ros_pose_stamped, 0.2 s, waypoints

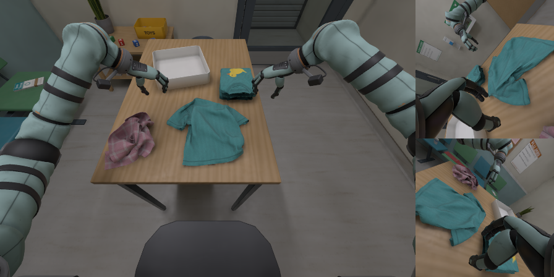R 564 -190 960, 0 0 -100, 41 91 0, 44, tips 13 11 104, 18 68 105, 3 68 105. L 574 178 960, 17 1 -99, -25 97 -3, 44, tips 13 -11 105, 18 -68 105, 4 -68 105. Base. Head 0 48. Camera 157 0 1317, 54 0 -84, 0 -100 0
right_pose: {position: {x: 0.5635, y: -0.1896, z: 0.9596}, orientation: {x: 0.208, y: 0.978, z: -0.001, w: 0.002}}
right_gripper: {position: 0.0440}
right_thumb: {thumb_x: 0.0127, thumb_y: 0.0111, thumb_z: 0.1044}
right_index: {index_x: 0.0176, index_y: 0.0675, index_z: 0.1051}
right_middle: {middle_x: 0.0033, middle_y: 0.0678, middle_z: 0.1054}
left_pose: {position: {x: 0.5745, y: 0.1780, z: 0.9597}, orientation: {x: -0.125, y: 0.989, z: -0.005, w: 0.083}}
left_gripper: {position: 0.0441}
left_thumb: {thumb_x: 0.0127, thumb_y: -0.0110, thumb_z: 0.1047}
left_index: {index_x: 0.0177, index_y: -0.0677, index_z: 0.1054}
left_middle: {middle_x: 0.0035, middle_y: -0.0676, middle_z: 0.1054}
base: {forward: 0.0000, left: 0.0000, turn_left: 0.000}
head: {pan: 0.001, tilt: 0.836}

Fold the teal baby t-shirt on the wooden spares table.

right_pose: {position: {x: 0.5655, y: -0.1831, z: 0.9508}, orientation: {x: 0.271, y: 0.962, z: -0.001, w: 0.001}}
right_gripper: {position: 0.0426}
right_index: {index_x: 0.0176, index_y: 0.0663, index_z: 0.1050}
right_middle: {middle_x: 0.0033, middle_y: 0.0671, middle_z: 0.1054}
left_pose: {position: {x: 0.5759, y: 0.1727, z: 0.9521}, orientation: {x: -0.198, y: 0.977, z: -0.007, w: 0.078}}
left_gripper: {position: 0.0429}
left_thumb: {thumb_x: 0.0127, thumb_y: -0.0111, thumb_z: 0.1047}
left_index: {index_x: 0.0178, index_y: -0.0670, index_z: 0.1054}
left_middle: {middle_x: 0.0035, middle_y: -0.0670, middle_z: 0.1054}
